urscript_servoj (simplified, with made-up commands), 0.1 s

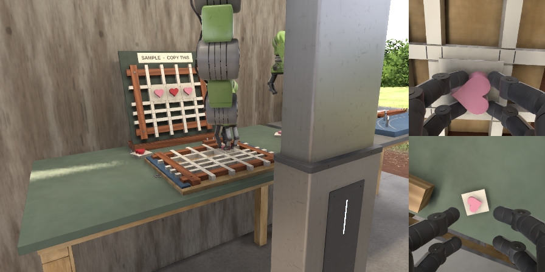R joints 31 10 66 41 107 163 50, 502 -446 1091, 0 0 -100, 89 45 0, 35, tips 18 -25 146, 18 25 146, -18 25 146, -18 -26 146. L joints -37 -4 27 82 130 133 -11, 397 -36 891, 1 1 -100, 100 3 1, 19, tips 19 18 146, 18 -17 146, -18 -18 146, -18 18 146. Torso joints 817. Base. Camera -524 587 1210, 85 -47 -24, -50 -87 -3
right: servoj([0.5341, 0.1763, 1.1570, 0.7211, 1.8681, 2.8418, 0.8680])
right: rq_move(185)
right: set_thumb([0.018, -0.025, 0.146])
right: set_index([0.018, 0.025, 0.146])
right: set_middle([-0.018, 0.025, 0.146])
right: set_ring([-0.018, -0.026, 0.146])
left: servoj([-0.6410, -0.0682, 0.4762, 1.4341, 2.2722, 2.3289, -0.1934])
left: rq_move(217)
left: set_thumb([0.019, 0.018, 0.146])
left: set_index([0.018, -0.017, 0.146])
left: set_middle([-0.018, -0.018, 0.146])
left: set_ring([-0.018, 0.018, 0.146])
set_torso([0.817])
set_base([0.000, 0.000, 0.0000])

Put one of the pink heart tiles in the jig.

right: servoj([0.5471, 0.1810, 1.0759, 0.7330, 2.0449, 2.6441, 0.9968])
right: set_middle([-0.018, 0.026, 0.146])
right: set_ring([-0.018, -0.025, 0.146])
left: servoj([-0.6412, -0.0726, 0.4865, 1.4347, 2.2571, 2.3465, -0.2053])
left: rq_move(214)
left: set_thumb([0.019, 0.020, 0.146])
left: set_middle([-0.018, -0.018, 0.145])
left: set_ring([-0.018, 0.019, 0.146])
set_torso([0.814])
set_base([0.000, 0.000, -0.0001])
